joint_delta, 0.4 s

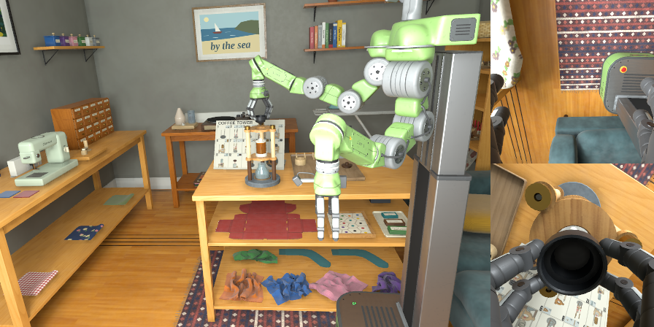R joints 21 41 56 18 111 158 57, 594 -404 349, 0 0 -100, 84 54 0, 50, tips 19 -33 146, 18 33 146, -18 33 146, -18 -33 146. L joints 48 -24 83 59 74 -164 116, 326 475 218, 1 0 -100, 0 -100 0, 126, tips 18 74 147, 18 -74 147, -18 -74 147, -18 74 147. Torso joints 756. Base. Camera 394 1386 685, 15 -94 -31, -99 -14 -5

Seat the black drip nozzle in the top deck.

R499493486518507492508485t500521494i500468490m500470490r500532490
